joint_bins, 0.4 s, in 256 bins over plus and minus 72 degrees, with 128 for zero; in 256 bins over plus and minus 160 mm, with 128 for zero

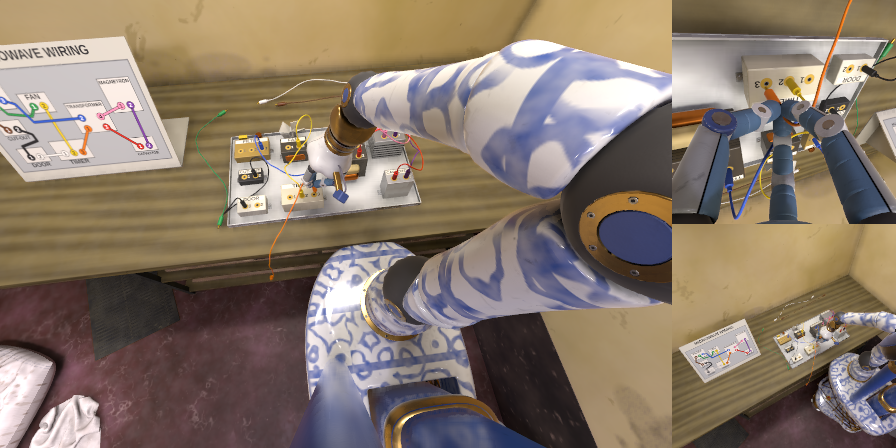R joints -34 -12 -17 138 23 43 -65, 334 157 959, 12 38 -92, 38 83 40, 0, tips 0 -12 146, 6 1 149, -5 1 149. Torso joints 454. Base. Head -7 66. Camera -1 144 1455, 41 -5 -91, -12 -99 0

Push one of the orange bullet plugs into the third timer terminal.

128 128 128 128 128 128 128 0 128 128 128 128 128 128 128 128 128 128 128 128 128 128 128
